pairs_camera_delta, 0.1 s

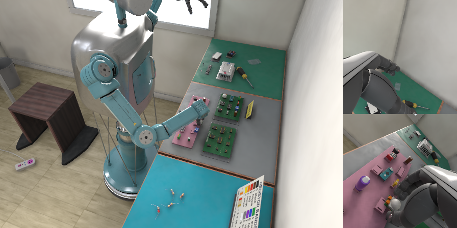R 151 35 1374, 2 68 73, 34 -69 64, 34, tips 15 23 124, 24 71 125, 6 71 125. L 148 -577 1433, 57 82 -1, -75 51 -42, 96, tips 15 12 123, 21 -106 124, 4 -106 125. Base. Camera 1020, 0 -70 -72

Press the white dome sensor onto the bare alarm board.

R: position x=+0 y=+1 z=+1 grip=+1 thumb thumb_x=+0 thumb_y=+0 thumb_z=+0 index index_x=+0 index_y=+0 index_z=+0 middle middle_x=+0 middle_y=+0 middle_z=+0 | L: position x=+0 y=+0 z=+0 | base forward=+0 left=+0 turn_left=+0.0
